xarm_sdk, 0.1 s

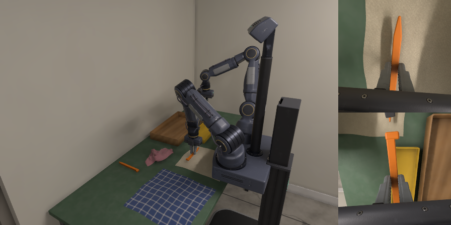R 378 -237 289, 0 0 -100, 100 9 0, 13. L 359 -17 40, 0 0 -100, -100 2 0, 13. Base. Camera -215 1195 922, 48 -78 -40, -86 -51 -4
right.set_servo_cartesian([377.8, -237.4, 288.9, -180.0, -0.1, 95.2])
right.set_gripper_position(98)
left.set_servo_cartesian([359.4, -17.3, 39.8, 179.8, 0.1, -91.1])
left.set_gripper_position(98)
base.move(0.0, 0.0, 0.0)

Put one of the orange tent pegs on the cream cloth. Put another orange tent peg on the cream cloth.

right.set_servo_cartesian([377.7, -237.5, 289.0, -180.0, 0.0, 95.2])
right.set_gripper_position(0)
left.set_servo_cartesian([359.5, -17.2, 24.2, 179.9, 0.1, -91.0])
left.set_gripper_position(3)
base.move(0.1, 0.0, 0.0)
